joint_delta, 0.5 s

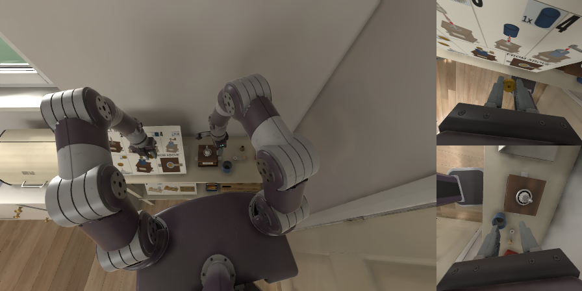R joints -15 23 42 90 0 24 96, 419 -95 989, 2 0 -100, 99 15 2, 41. L joints 7 27 32 94 0 27 167, 434 233 1005, -1 0 -100, -11 -99 0, 25. Torso joints 841. Camera 9 -13 1701, 51 -10 -85, -20 -98 0

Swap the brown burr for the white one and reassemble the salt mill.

R561581592500510333591535 L500500500500499499501475
